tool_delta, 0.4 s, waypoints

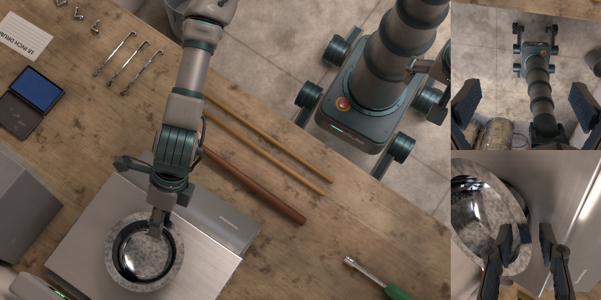R -116 1258 237, -19 88 -45, 32 48 81, 31. L 363 1031 414, 0 100 0, -85 0 52, 96. Camera 1403, 1 96 29, 100 -1 0

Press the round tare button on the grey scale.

R506526444500500500492 L499500500500500500500
